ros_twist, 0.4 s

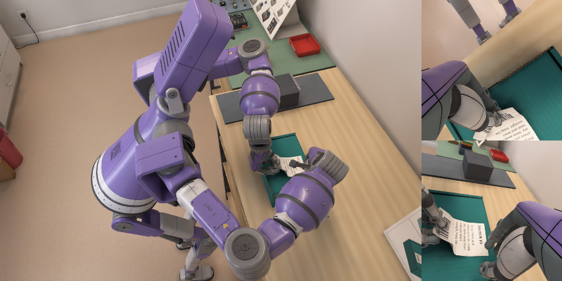R 457 -197 987, -18 10 -98, 49 87 0, 20, tips 15 29 124, 21 65 126, 4 64 125, -12 66 122. L 379 -129 966, 70 1 -71, 71 1 70, 0, tips 16 -40 125, 21 -50 125, 4 -52 124, -12 -47 122. Base. Camera 159 -756 1898, 3 64 -77, 98 -16 -10

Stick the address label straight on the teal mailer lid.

right_twist: {linear: {x: 0.000, y: 0.000, z: 0.000}, angular: {x: 0.00, y: 0.00, z: 0.00}}
right_gripper: {position: 0.020}
right_thumb: {thumb_x: 0.000, thumb_y: 0.000, thumb_z: 0.000}
right_index: {index_x: 0.000, index_y: 0.000, index_z: 0.000}
right_middle: {middle_x: 0.000, middle_y: 0.000, middle_z: 0.000}
right_ring: {ring_x: 0.000, ring_y: 0.000, ring_z: 0.000}
left_twist: {linear: {x: 0.026, y: 0.001, z: 0.051}, angular: {x: 0.00, y: 0.00, z: 0.09}}
left_gripper: {position: 0.000}
left_thumb: {thumb_x: 0.000, thumb_y: 0.000, thumb_z: 0.000}
left_index: {index_x: 0.000, index_y: 0.000, index_z: 0.000}
left_middle: {middle_x: 0.000, middle_y: 0.000, middle_z: 0.000}
left_ring: {ring_x: 0.000, ring_y: 0.000, ring_z: 0.000}
cmd_vel: {linear: {x: 0.000, y: 0.000}, angular: {z: 0.000}}
